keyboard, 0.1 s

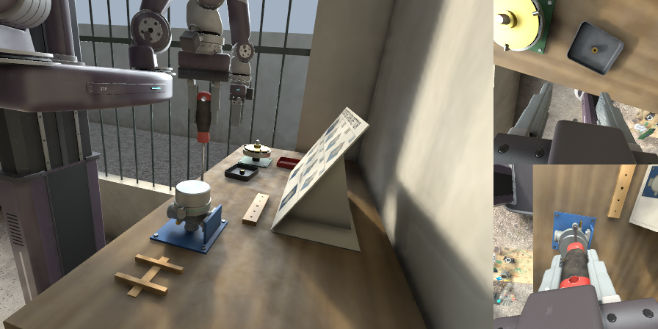R -81 83 528, 1 100 -1, 100 -1 6, 32. L -20 143 884, 0 100 0, -14 0 -99, 60. Base. Camera 325, 3 32 95, 100 -9 0

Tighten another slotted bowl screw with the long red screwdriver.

R> d1 e11 x31
